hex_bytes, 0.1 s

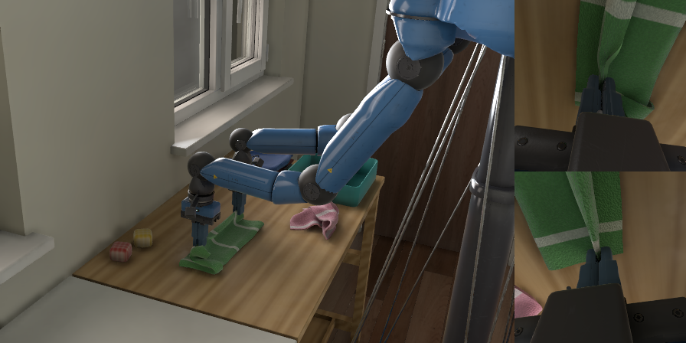R -21 824 1664, -1 100 1, -89 -2 46, 4. L -121 822 1453, -2 100 1, 92 2 -40, 6. Base. Camera 875, 2 39 92, 100 -4 0

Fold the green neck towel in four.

80180A804800800800FFF800800800800800800F26800800800
